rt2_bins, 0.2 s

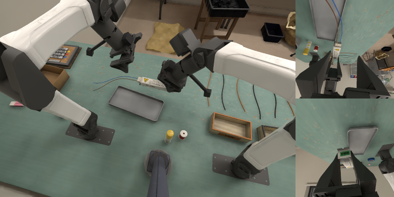R 281 10 938, 10 52 -85, -99 7 -8, 31. L 306 190 1005, 10 -53 -84, 99 -1 13, 72. Camera -94 16 1450, 50 12 -86, 23 -97 0

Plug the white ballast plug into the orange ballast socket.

0 108 150 113 128 136 120 184 124 155 136 126 127 129 0
